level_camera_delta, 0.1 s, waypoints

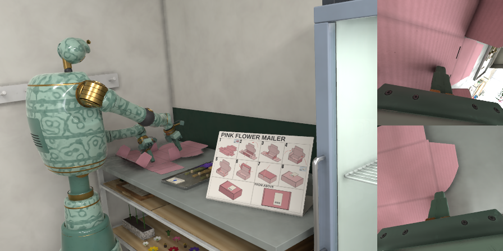R -104 569 2158, 33 91 25, 59 1 -81, 0. L -268 618 2126, 37 76 -54, 43 -65 -62, 0. Base. Camera 635, -2 20 98, 100 9 0

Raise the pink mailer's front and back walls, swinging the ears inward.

R487489490500501501500 L501504500501500501500 B500500500
